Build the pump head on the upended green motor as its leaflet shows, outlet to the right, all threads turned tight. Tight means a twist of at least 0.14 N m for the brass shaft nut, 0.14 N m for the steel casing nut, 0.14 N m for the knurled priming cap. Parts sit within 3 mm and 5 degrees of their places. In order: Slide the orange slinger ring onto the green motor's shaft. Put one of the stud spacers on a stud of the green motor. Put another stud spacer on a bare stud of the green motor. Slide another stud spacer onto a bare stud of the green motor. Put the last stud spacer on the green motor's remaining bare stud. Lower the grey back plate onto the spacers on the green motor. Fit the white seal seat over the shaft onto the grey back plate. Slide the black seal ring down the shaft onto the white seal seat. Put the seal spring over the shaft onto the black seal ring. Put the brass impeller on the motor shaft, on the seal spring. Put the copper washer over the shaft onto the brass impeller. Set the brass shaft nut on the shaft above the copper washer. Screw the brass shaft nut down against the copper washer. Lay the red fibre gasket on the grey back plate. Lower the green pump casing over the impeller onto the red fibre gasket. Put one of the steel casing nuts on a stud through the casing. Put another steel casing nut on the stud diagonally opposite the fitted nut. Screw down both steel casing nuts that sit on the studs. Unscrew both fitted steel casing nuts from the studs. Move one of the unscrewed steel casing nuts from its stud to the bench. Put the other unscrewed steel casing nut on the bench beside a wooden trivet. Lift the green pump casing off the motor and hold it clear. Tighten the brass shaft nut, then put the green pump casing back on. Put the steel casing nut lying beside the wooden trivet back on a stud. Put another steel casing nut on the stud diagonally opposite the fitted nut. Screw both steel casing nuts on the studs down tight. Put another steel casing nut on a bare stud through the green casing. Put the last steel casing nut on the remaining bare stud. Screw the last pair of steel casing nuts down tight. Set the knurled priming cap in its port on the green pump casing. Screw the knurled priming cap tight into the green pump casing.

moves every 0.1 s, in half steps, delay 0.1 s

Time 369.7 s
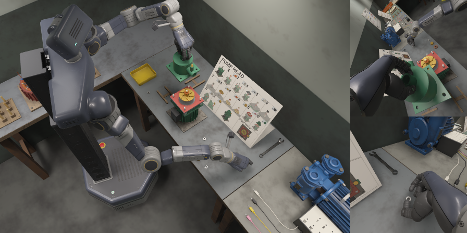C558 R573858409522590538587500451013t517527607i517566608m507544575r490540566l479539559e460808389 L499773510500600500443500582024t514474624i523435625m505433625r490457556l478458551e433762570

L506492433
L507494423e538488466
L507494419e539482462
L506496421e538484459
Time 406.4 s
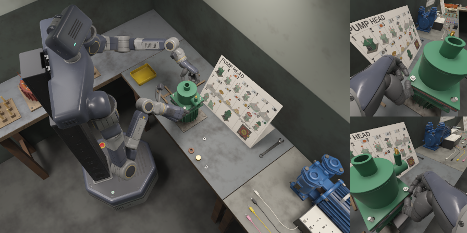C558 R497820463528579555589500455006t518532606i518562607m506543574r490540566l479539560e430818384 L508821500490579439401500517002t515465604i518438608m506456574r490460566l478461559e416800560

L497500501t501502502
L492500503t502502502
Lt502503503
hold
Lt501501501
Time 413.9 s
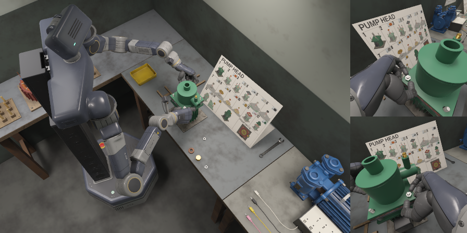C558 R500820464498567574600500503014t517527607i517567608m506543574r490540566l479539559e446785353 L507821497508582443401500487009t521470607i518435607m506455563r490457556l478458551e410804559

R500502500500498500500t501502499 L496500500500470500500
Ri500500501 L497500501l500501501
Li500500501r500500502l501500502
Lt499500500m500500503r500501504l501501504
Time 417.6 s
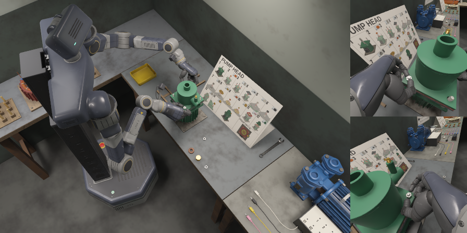C558 R502820464551567554574499432011t518529606i517565608m506543574r490540566l479539559e425821392 L507820498490582443402501519002t521465607i518441608m506455563r490458556l478458551e416796563

hold
hold
L495500496
hold
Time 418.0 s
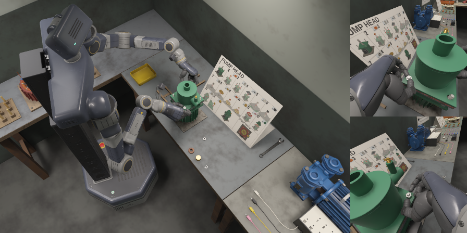C558 R502820464551567554573499432011t518529606i517565608m506543574r490540566l479539559e425821392 L507820498489582444402502522002t521465607i518441608m506455563r490457556l478458551e417796563

R498500499500494500500
R499500497500480500500 L495500496501504503500
R499500497502468501500
R502502496502464501500 L496502494499504502500
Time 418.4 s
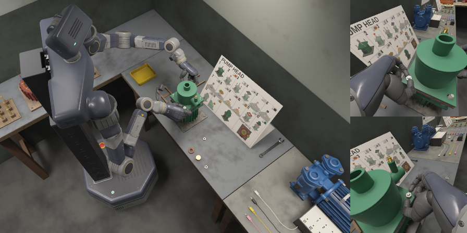C558 R502820464545567559580499440011t518529606i517565608m506543574r490540566l479539559e426820388 L507820498488582444403501523001t521465607i518441608m506455563r490457556l478458551e417796563

R499500497500462500500 L496502494499504502500
R499500497500462500500
R500500500502464501500 L495500496502506501500
R500502500502464501500
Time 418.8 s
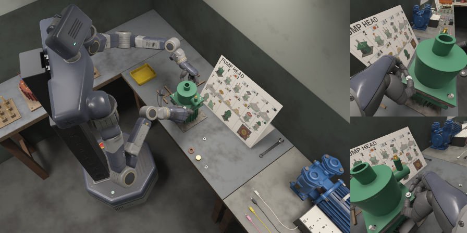C558 R501820464527567569593500464011t518529606i517565608m506543574r490540566l479539559e431811372 L507820498487582444403501524001t521465607i518441608m506455563r490457556l478458551e418796563

R501502498500462500500 L495502496499504502500
R499502497500462500500i499502501 L495502496499504502500
R500500500500470500500t499505501i500496501 L495502496499506502500
Rt500505500
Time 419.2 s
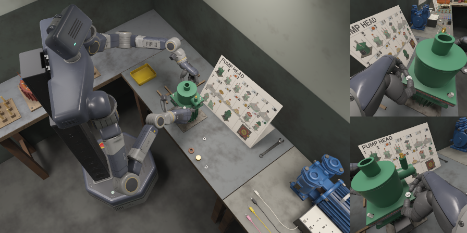C558 R501820464508567573599500490010t518529606i518565607m506543574r490540566l479539559e438798359 L507820498486582444403501526002t521465607i518441608m506455563r490457556l478458551e418795563

Rt500504500i501495500 L495500496502504501500
Ri501495500 L495500496502506501500
R496502500502506501500t500501500i501495500
R496502500500520500500t500500499i500497498 L495502496499504502500
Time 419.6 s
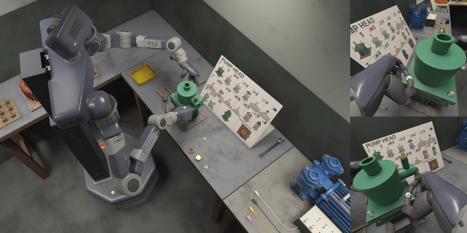C558 R501820464506567574600500492003t518533606i519560608m506543574r490540566l479539559e440794357 L507820498484582445404501529002t521465607i518441608m506455563r490457556l478458551e419795563

R495502502500530500500t501511493i502488492m500500498r500500498l500500498 L495502496499504502500
R495500502500534500500t502520487i504480485m500500497r500500497 L495500496500506500500
R495500502500532500500t503524485i505477483m500500497r500500497l501500497 Lt498476481i506525482
R497500501500524500500t504524485i506475482m500500497r500500497 L495502496499504502500
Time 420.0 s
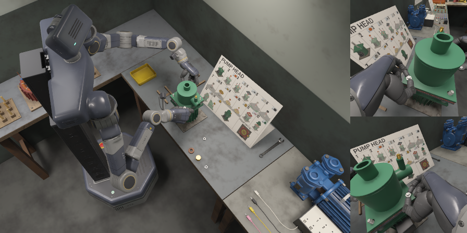C558 R501820464521567571596500472003t517534605i518559608m506543572r490540564l478539557e433806365 L507820498484582445405501530002t521465607i518441608m506455563r490457556l478458551e419795563

R497500501500518500500t504525485i505475481m500500497r500500497l501501498 L495502496499504502500
R497502501500516500500i506475480m500500497r500500497l500501498 L495502496501506503500
R499502502500514500500t505525484m500500497r500500497l500500498
R499502502500514500500t505524484m500500497l500500498 L495502496500506500500
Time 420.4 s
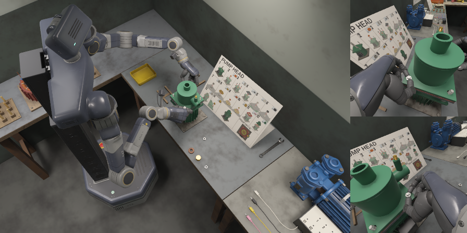C558 R501820464531567568591500459002t516535606i518559609m507544568r490540560l479540554e430812373 L507820498482582446405501532002t521465607i518441608m506455563r490457556l478458551e420795563

R499502502500514500500m500500497r500501497l500501498
R499502502500514500500 L495502496499506502500
R499502502500514500500m500501498l500501498
R499502502500514500500r499501499 L493502495501504503500
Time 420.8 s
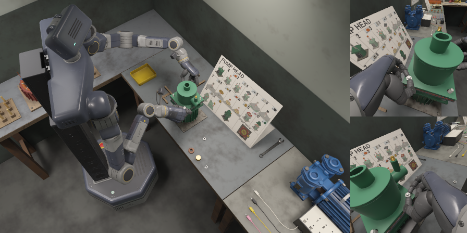C558 R501820464538567564586500449002t516535605i518559609m507544564r490541557l478541552e428816379 L507820498481582446406501534002t520465607i518441608m506455563r490457556l478458551e421794562

R499502502500514500500 L493502495502506501500
R499502502500514500500
R501502503500516500500t506524485i506475479m500501499r500502499
R501502503500516500500
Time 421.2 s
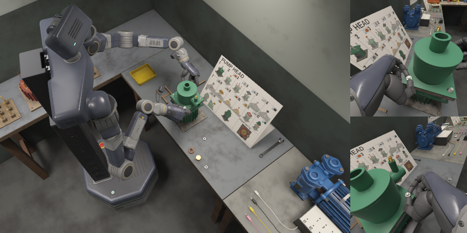C558 R501820464543567560581500441002t516535605i518559609m507545563r490542556l478542551e427818384 L507820498481582446407501536002t520465607i518441608m506455563r490457556l478458551e421794562

R501502503500512500500
hold
hold
Rt505519490i504478484 L494502493499506502500
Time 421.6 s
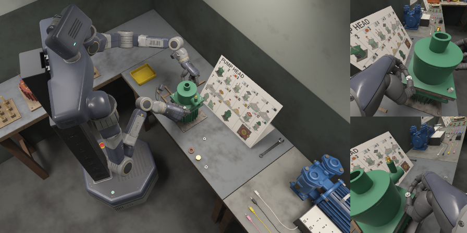C558 R501820464547567557577500436002t515535605i519559609m506545562r490543556l478542551e425820389 L507820498481582446407501536002t520465607i518441608m506455563r490457556l478458551e421794562

Rt502508497i501491495
R502502501501502498500t500499500i500501500 L493502495502506501500
R501502503501504498500t500498500i500502500 L493502495502508501500
R501502503500506500500t500496501i500504500
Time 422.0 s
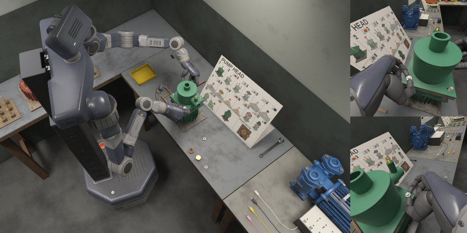C558 R501820464548567557576500435003t515535604i518560609m506545562r490543556l478542551e425820389 L507820498479582447408501538002t520465607i518440608m506455563r490457556l478458551e422794562

Rt503502501i501494497m500498511r500497510l501498509 L493502495499506502500
R500502500500502500500t504514495i503484491m500498509r500497508l501498507 L493502495500508500500
Rt504523488i505477484m500499504r500499503l500500502 L493502495502508501500t498477481i506526481
Rt503523486m500500497r500500497l500500498 L493502495501506503500
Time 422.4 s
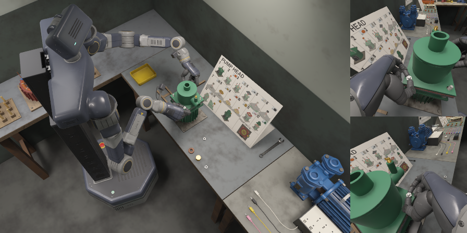C558 R502820464549567556575500434002t517534606i518558608m507543571r490540563l479539557e425821391 L507820498477582447409502541002t520465607i518440608m506455563r490457556l478458551e423793562

R498500499500504500500t504525483i506476482l501500498 L493502495501506503500
R498500499500514500500m500500497r500500497l501501498 L493502495500506500500
R497502501500524500500m500500497l500501498 L493502495500506500500
R497502501500528500500i506476481m500500497r500501497l500500498 L493502495502508501500
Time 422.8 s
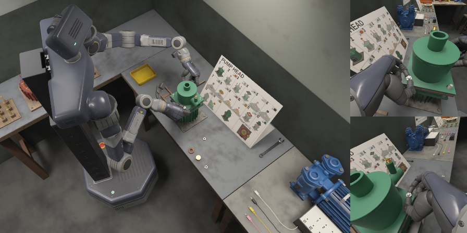C558 R502820464553567552570500429001t517535606i518559609m507543567r490541559l479540554e423822394 L507820498476582448410501544002t520465607i518441608m506455563r490457556l478458551e424793561

R498502499500530500500i506475480m500501497l500500498
R498502499500530500500 L493502495499506502500
R499502497500530500500r500501499l500501499 L493502495499506502500
R499502497500520500500
